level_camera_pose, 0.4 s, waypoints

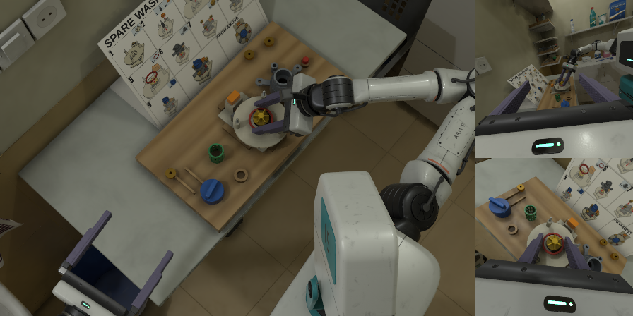R 21 1386 632, -61 78 15, 10 -11 99, 56. L -215 1165 287, 52 7 85, 84 9 -53, 128. Camera 1493, -2 93 36, 100 2 0
R505846408439578515510489599056 L446791322552507585584509447128

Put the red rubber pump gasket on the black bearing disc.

R505847409439578512511493599032
